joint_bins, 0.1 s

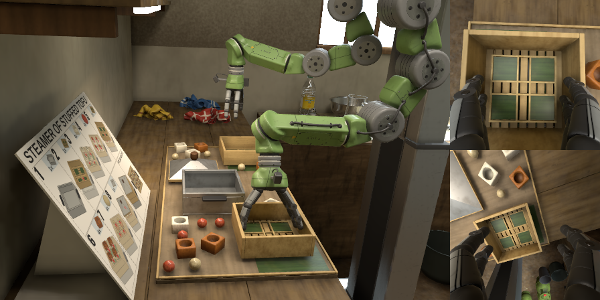R joints 26 -32 91 45 133 129 -145, 422 -362 973, 0 0 -100, -29 -96 0, 118, tips 18 -67 147, 18 67 147, -18 67 147, -18 -67 147. L joints 1 -26 45 73 121 112 -38, 407 299 838, 0 38 -92, 100 0 1, 126, tips 18 72 146, 18 -77 146, -18 -77 147, -18 72 147. Torso joints 805. Base. Camera 643 1201 1369, -11 -93 -34, -99 11 4

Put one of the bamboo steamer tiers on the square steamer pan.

128 128 128 128 128 128 128 239 128 128 128 128 128 128 128 128 128 128 128 128 128 126 131 130 126 132 125 255 128 128 128 128 128 128 128 128 128 128 128 128 128 128 128 128
